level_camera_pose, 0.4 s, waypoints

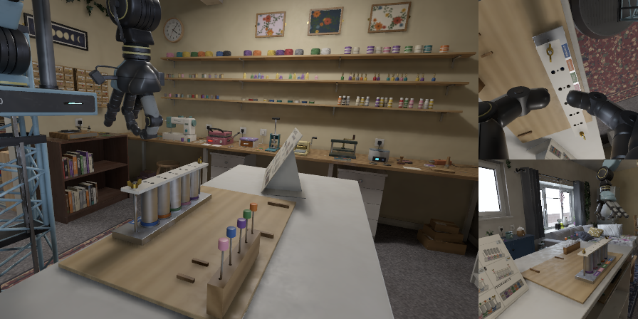R -241 85 637, -3 99 15, -73 -12 67, 20, tips 0 -23 158, 30 123 159, 0 21 160, -30 124 158. Base. Camera 369, 1 21 98, 100 -5 0
R440521409497599515427488567020t500500500i500500500m500500500r500500500 B500500500

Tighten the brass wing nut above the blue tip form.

R436519405490599509425487564020i500502497r500502499
